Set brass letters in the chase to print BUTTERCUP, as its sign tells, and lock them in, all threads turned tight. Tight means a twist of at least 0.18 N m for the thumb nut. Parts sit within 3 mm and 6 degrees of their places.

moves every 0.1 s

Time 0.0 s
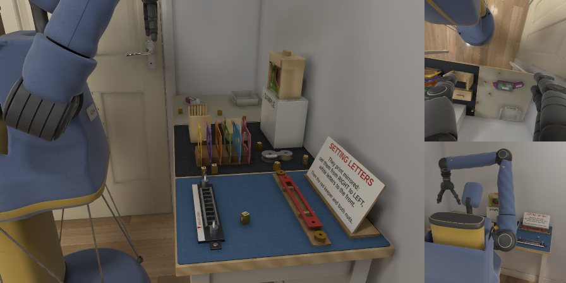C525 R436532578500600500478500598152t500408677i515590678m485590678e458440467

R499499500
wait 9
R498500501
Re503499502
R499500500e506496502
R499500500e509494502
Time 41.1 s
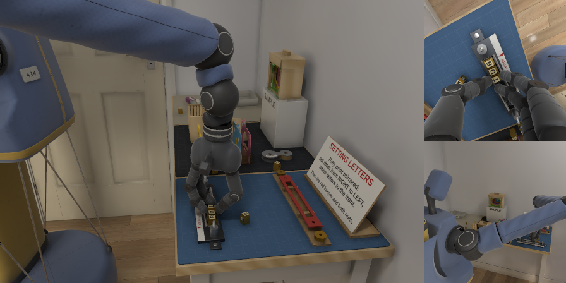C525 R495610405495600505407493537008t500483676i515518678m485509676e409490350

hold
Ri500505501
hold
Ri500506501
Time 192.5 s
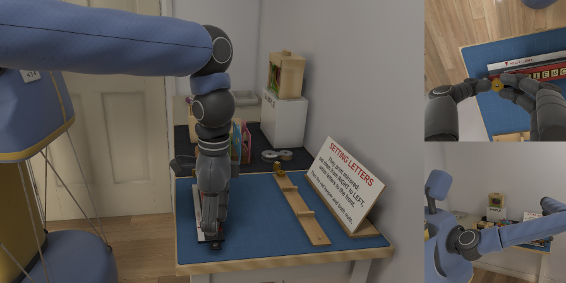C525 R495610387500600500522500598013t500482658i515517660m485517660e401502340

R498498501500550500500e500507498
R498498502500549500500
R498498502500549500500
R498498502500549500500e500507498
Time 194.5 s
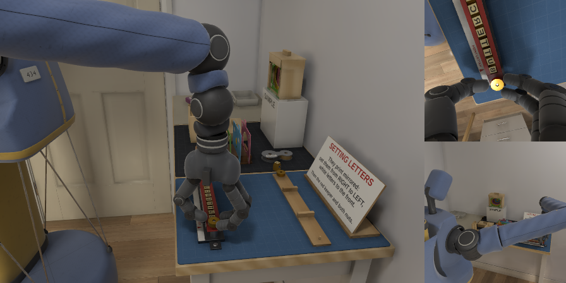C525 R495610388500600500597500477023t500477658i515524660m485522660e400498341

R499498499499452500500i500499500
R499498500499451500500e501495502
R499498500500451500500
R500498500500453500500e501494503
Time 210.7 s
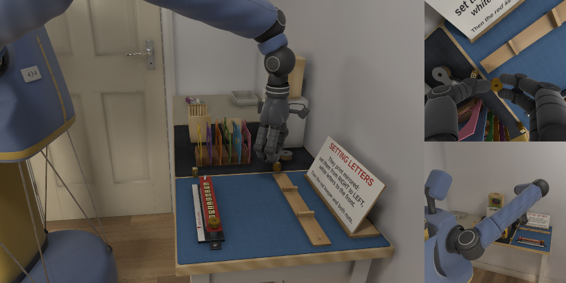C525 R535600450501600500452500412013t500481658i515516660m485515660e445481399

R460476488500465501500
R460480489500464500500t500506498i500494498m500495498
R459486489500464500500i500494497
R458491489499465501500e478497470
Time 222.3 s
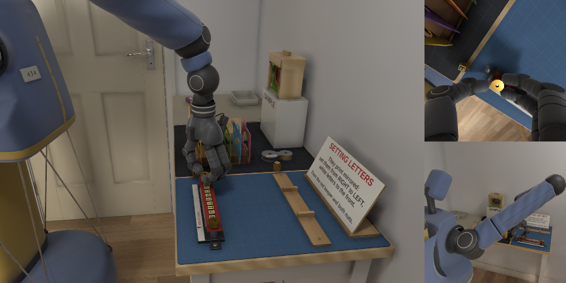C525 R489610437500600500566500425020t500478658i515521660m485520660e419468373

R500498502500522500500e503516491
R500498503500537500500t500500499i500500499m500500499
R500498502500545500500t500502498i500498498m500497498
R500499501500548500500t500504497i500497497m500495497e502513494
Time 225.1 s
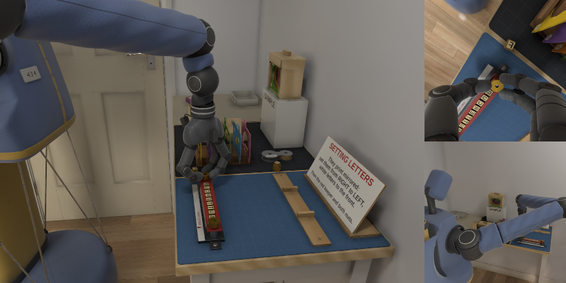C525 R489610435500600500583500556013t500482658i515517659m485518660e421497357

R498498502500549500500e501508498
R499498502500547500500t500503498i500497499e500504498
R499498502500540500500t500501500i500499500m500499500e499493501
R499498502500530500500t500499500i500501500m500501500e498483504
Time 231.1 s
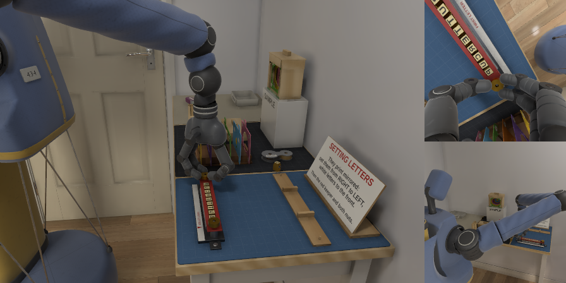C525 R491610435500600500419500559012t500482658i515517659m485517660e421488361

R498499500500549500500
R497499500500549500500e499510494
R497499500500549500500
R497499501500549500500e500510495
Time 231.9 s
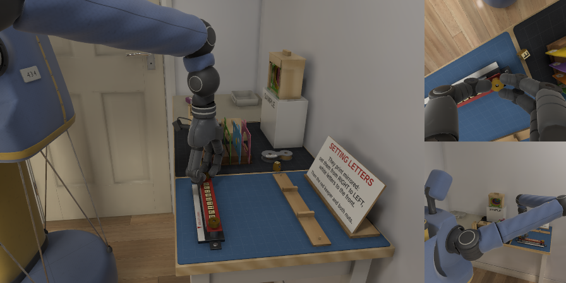C525 R489610435500600500550500587012t500482658i515517660m485517660e420495358

R498499502500549500500
R498499502500549500500e501508498
R498499502500549500500t500503498i500497499
R498499502500549500500m500496498e501508498
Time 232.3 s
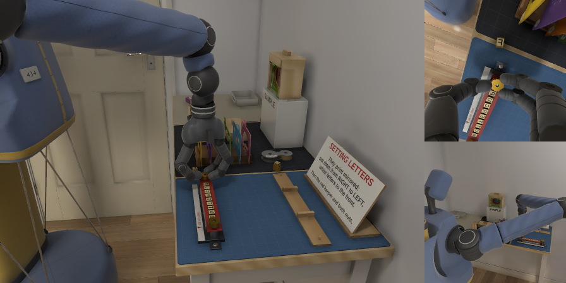C525 R489610436499600500595501532012t500483658i515518660m485517660e421498357

R499499502500544499500t500501499i500499499m500498499e500498501
R499499502500535499500t500500501i500500499m500501500e499490503
R499498502500523500500t500499500i500502500m500502500
R499499501500510500500t500498500i500502500m500502500
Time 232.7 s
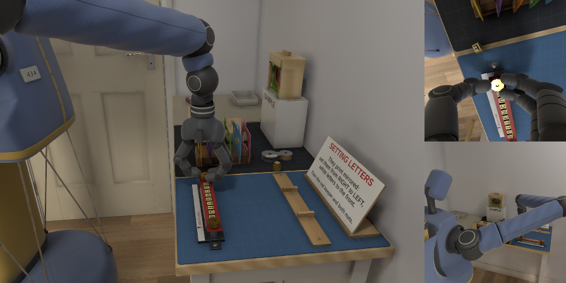C525 R489610436500600500599500483014t500482658i515518660m485518660e421496358

hold
hold
R499498501500498500500e499497500
R499497501500488500500t500497500i500503500m500503500e498483505
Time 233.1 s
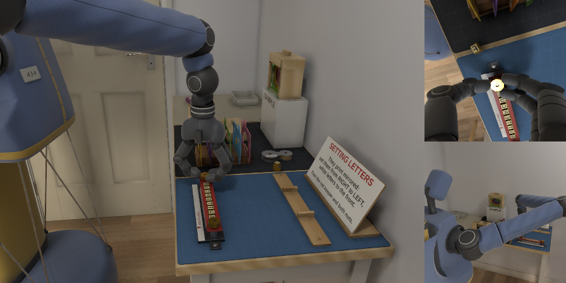C525 R489610436500600500598500479017t500480658i515520660m485520660e421495358

R499496500500475500500i500504500e498481506
R499496500500463500500t500498500i500503500e498487504
R499498500500455500500t500498500i500501500e499494502
R500499500500453500500
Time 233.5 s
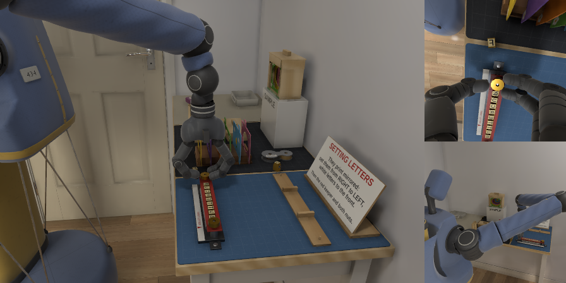C525 R489610436500600500596500529023t500477658i515523660m485522660e420489360

R500498500500455500500t500499501i500499500
R500498500500456500500
R500498500500454499500
R500498500500452499500
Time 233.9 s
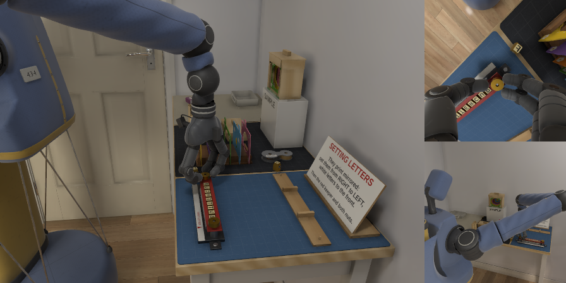C525 R489610435500600500556500583024t500476659i515522660m485522660e419487360

R500499500499451500500e501494504
R501499501499451500500
R501498501499451500500e501491506
R501498501500451500500
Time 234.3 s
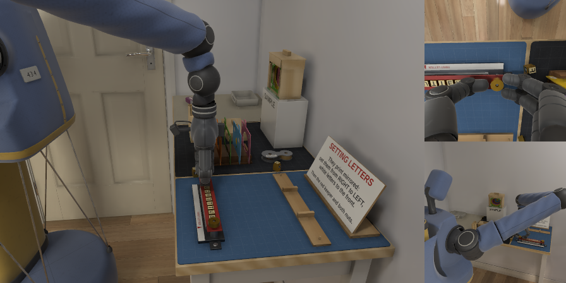C525 R490610435500600500487500599024t500476659i515522660m485522660e420484363

R500498501500451500500e501492505
R500499502500450500500
R501498502500451500500e501491506
R500499502500451500500
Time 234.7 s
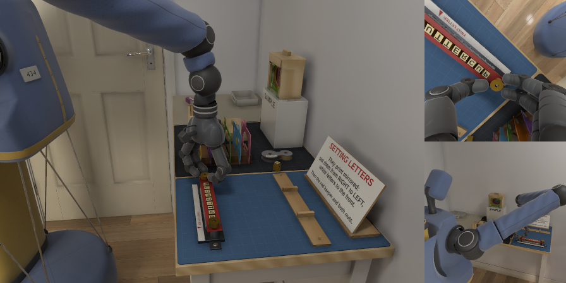C525 R490610435499600500424499565024t500476659i515522660m485522660e420479365

R500498502500451499500e501490508
R500498503499451499500
R500498503499451499500
R499499502500451500500e501492507
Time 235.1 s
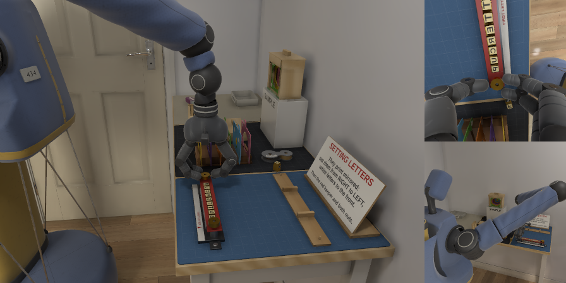C525 R491610436500600500400500498024t500476659i515522660m485522660e420475368

R498499502500451500500
R498498503500451500500
R498498503500451500500e501490509
R499498502500451500500
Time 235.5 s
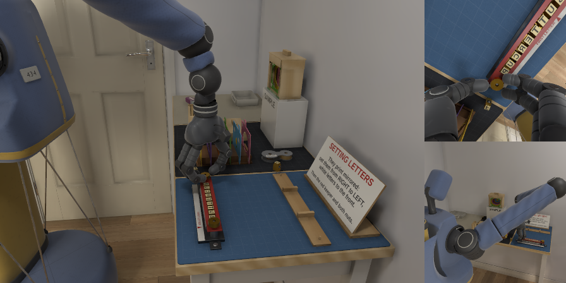C525 R490610437500600500426500432024t500476659i515522660m485522660e420470372

R498498502500450500500
R497499501500450500500e500489509
R498499501500451500500
R498499501500451499500t500501499m500499500
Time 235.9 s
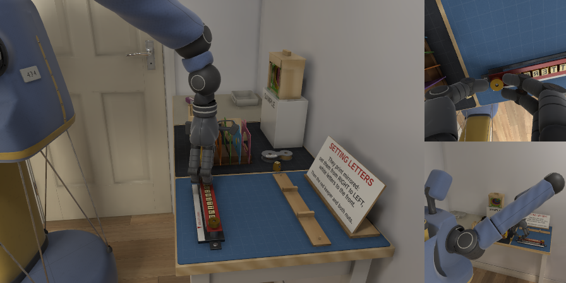C525 R490610437500600500491500400024t500476659i515522660m485522660e420464376

R498499501500451500500t500503499i500498500m500498500e501490510
R498499500500452500500t500504500i500496500m500496500
R498499500499458500500t500501500i500499500m500499500e501505496
R498500501500468499500t500501500i500498500m500498500e502525480
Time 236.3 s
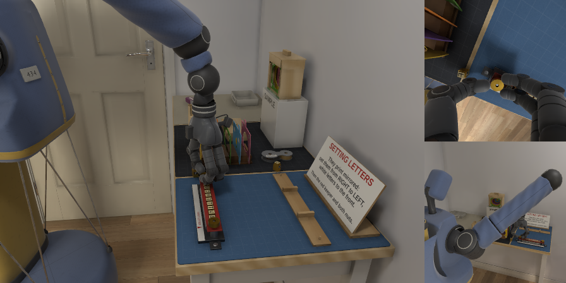C525 R489610437500600500556500417018t500479658i515520660m485520660e419461379

R499500500500487500500t500499500i500500501m500499500e502530476
R500499500500507500500t500502499i500498499m500498499
R500499502500526500500t500504498i500496498m500496498
R500498503500539500500t500506498i500495498m500495498
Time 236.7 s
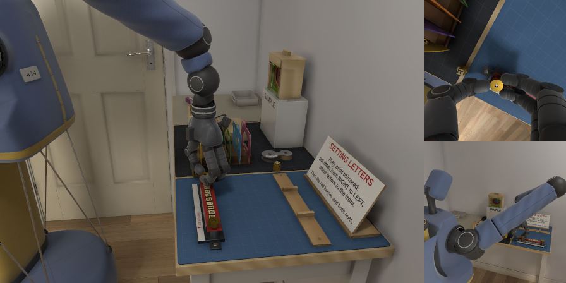C525 R489610437500600500552500415016t500480658i515519659m485519659e420470372

R500498502500545500500
R500498501500548500500i500496499m500495498
R500499501500549500500i500496499m500495498e502512494
R500498501500549500500t500504498
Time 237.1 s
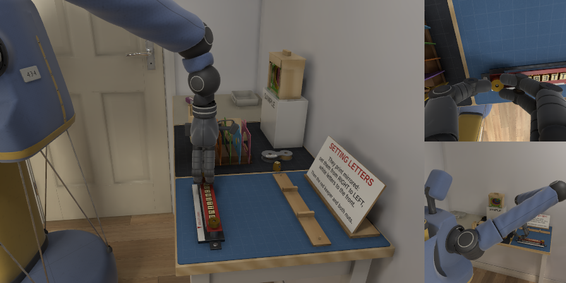C525 R490610437500600500486500401013t500482658i515517659m485518659e420475368

R500498501500549500500m500495498
R500499500500549500500e502513494
R500499500500549500500
R500498500500549500500
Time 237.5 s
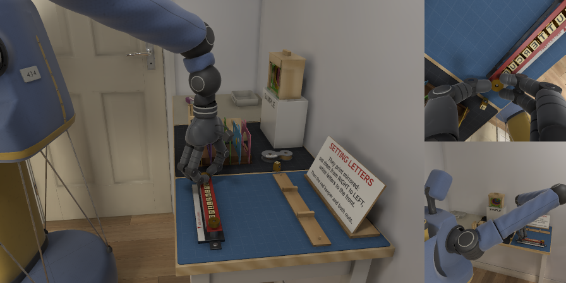C525 R490610436500600500423500436013t500482658i515517659m485517660e420480365

R500499500500549500500e502512495
R499499500500550500500
R499498500500549500500
R499499499500549500500e501511495
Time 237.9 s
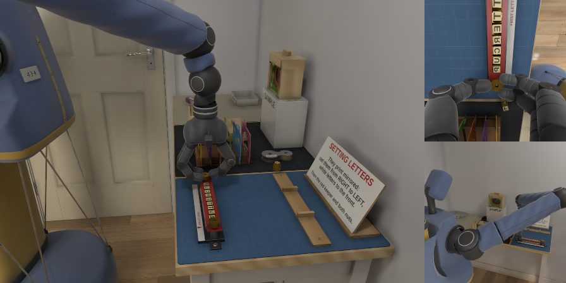C525 R491610436500600500400500494013t500482658i515517659m485517659e420485363

R499499499500549500500
R499498500500549500500
R498498500500549500500e501511496
R498498500500549500500
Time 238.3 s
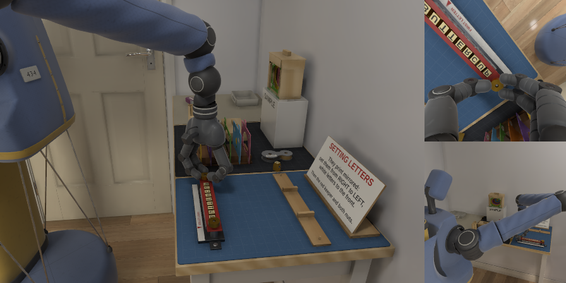C525 R490610435500600500427500569013t500482658i515517659m485517660e420488361

R498498500500549500500e500510496
R498499500500549500500
R498499500500549500500e500510495
R498498500501549500500
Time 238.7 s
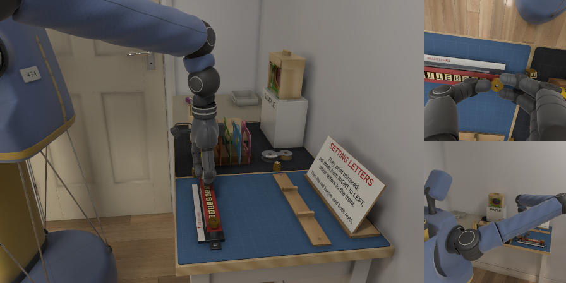C525 R490610435500600500492500600013t500482657i515517659m485517660e420492359

R497498501500549500500e500509496
R497499501500549500500
R498498502500550500500e500509496
R498498501501550500500
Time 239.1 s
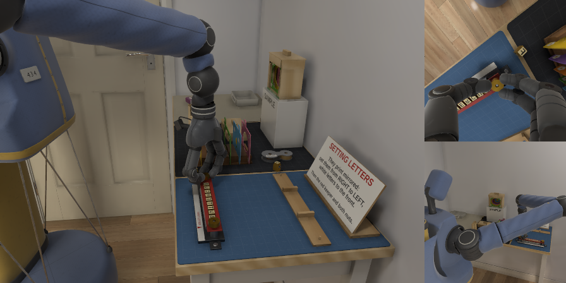C525 R489610435500600500560500580013t500482658i515517660m485517660e420495358

R498498501500549500500e500507497
R498498502500549500500
R499498502500549500500i500495498m500495498e501508498
R499498502500546500500t500502499i500497499m500497499e500504498
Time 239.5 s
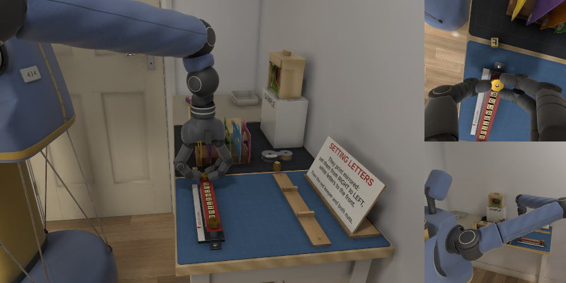C525 R489610436500600500598500520013t500482658i515517660m485517660e421498357

R499498502500538500500t500501500i500499500m500499500e499493501
R499498501500527499500t500499500i500501500m500501500e499490503
R499498501500514499500t500498500i500502500m500502500
hold
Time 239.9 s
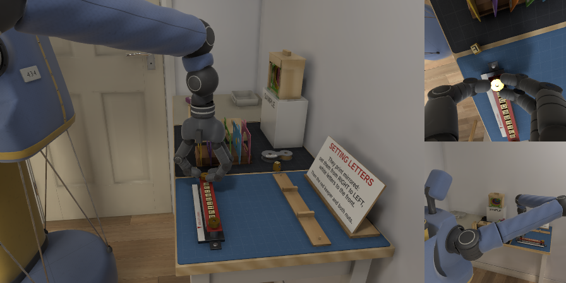C525 R489610436500600500598500478015t500481658i515518660m485519660e421495358

R499499500
hold
R499498501500495500500t500497500i500503500m500503500
R499497501500484500500i500504500
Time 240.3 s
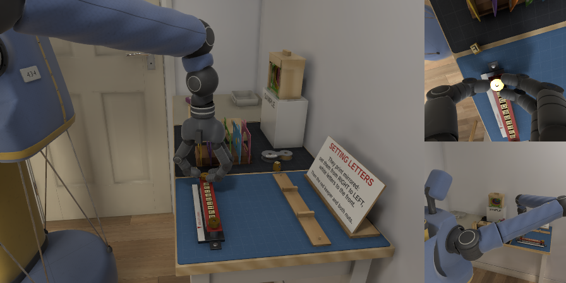C525 R489610436500600500598500481018t500479658i515520660m485520660e421495358

R499496500500472500500t500498500
R499497500500461500500t500499500e499494502
R499498500499454500500
R500498500499451500500t500499501e500493503
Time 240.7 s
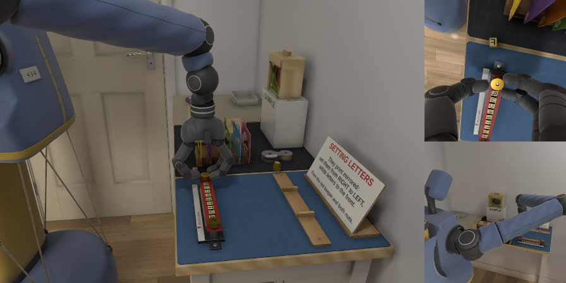C525 R489610435500600500594500533023t500477658i515523660m485522660e420493358

R500499500500451500500i500499500
R500498500500452500500e499493502
R500498500500451500500
R501498501500451500500e501493504
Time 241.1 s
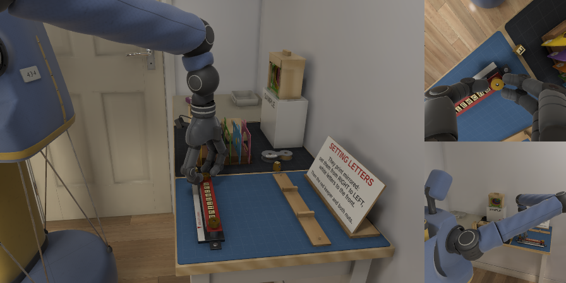C525 R489610435500600500548500588024t500476659i515522660m485522660e420489360

R501499501499451500500
R501498501499452500500e501492505
R500498501500452500500
R500498501500451500500e500492504
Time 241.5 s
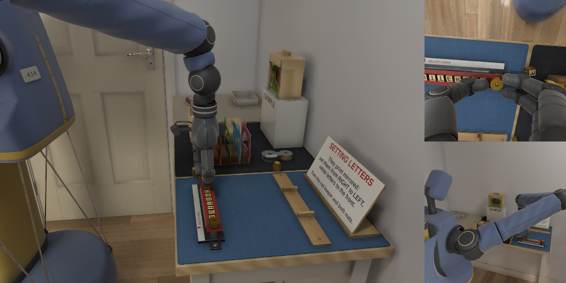C525 R490610435500600500478500598024t500476659i515522660m485522660e420486362

R500499501500451500500
R501498503500451499500e501492505
R500499502500451499500
R500498502500451500500e501491506
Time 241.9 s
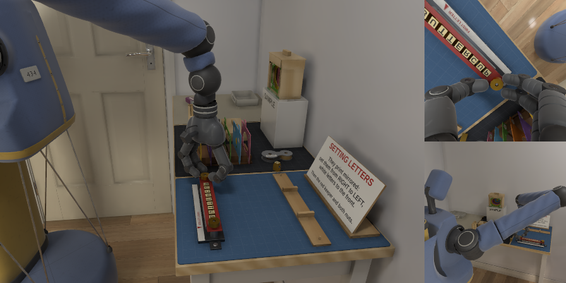C525 R490610436500600500419500558024t500476659i515522660m485522660e420481364

R499499502499452500500
R500498503499451500500e501491507
R499499502500451500500
R499498502500451500500e500490506
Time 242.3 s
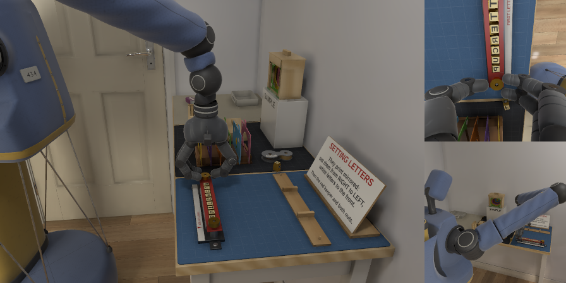C525 R491610436500600500401500490024t500476659i515522660m485522660e420477367

R499498502500452500500
R499498503500451500500e500490506
R498499502500451500500
R498498502500451499500e499489507
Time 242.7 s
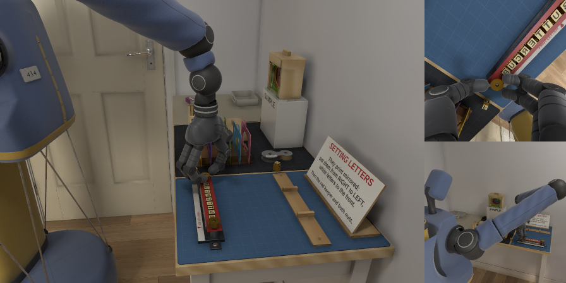C525 R490610437500600500432500427024t500476659i515522660m485522660e420472370

R497498502500451499500
R497498501500452500500
R498499501500452500500e501491509
R499500501499451500500t500502499i500499500m500498499
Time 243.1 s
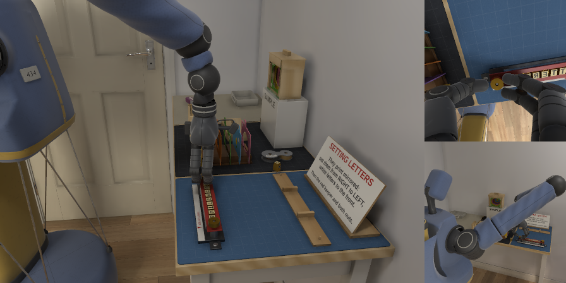C525 R490610437500600500488500401024t500476659i515522660m485522660e420467374

R499499501500450500500t500501500m500499500
R498499501500455500500t500504498i500498499m500497499e500501500
R498500501500463500500t500503500i500497500m500497500e501518486
R498501500500482500500t500502499i500498499m500498499e503535475
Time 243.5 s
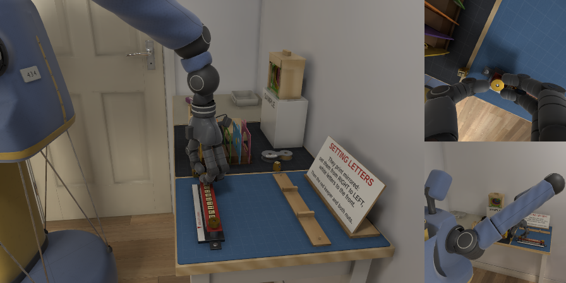C525 R489610437500600500559500419019t500479658i515520659m485520660e420467374

R500500500500507500500t500505498i500495498m500495498e503545470
R500499501500528500500t500510495i500491496m500491496e504542477
R500499502500541500500t500511494i500491496m500490496
R500498502500548500500t500511494i500491496m500491496
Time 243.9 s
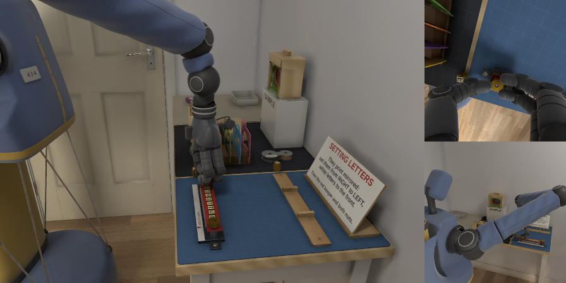C525 R490611437500600500531500405013t500482657i515518658m485517659e420482364

R500498502500550500500t500510496i500491497
R500498501500549500500t500508496i500492497m500492497e503510498
R500499501500549500500t500507497i500493497m500493497
R500499501500549500500t500506498i500494498m500495498
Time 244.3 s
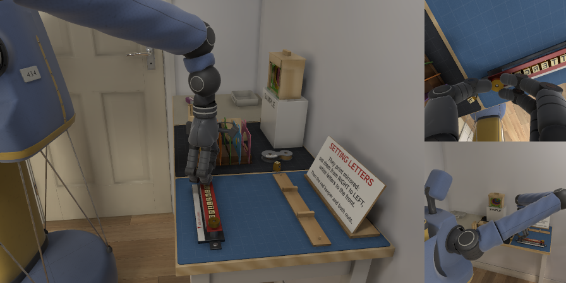C525 R490610437500600500468500405012t500482657i515518659m485517659e421486362

R500499500500548500500t500504498i500495498m500496498e502511497
R500499500500548500500t500503499i500496499e501502500
R499499500500546500500m500497499
R499499500500546500500t500502499i500497499e501506498
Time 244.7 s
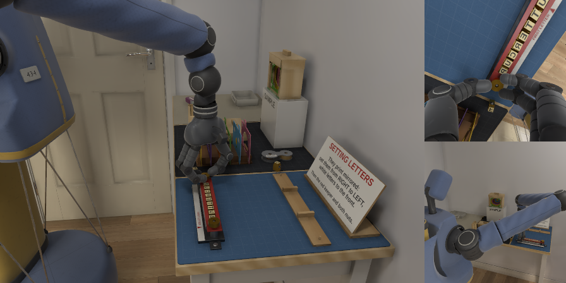C525 R491610436500600500414500450013t500482657i515518659m485517660e421488361

R499499500500548500500m500498499
R499500500500549500500t500505498i500495498m500495498
R499500500500549500500t500511494i500491495m500491495e500511495
R499499500500549500500t500514492i500489494m500488494
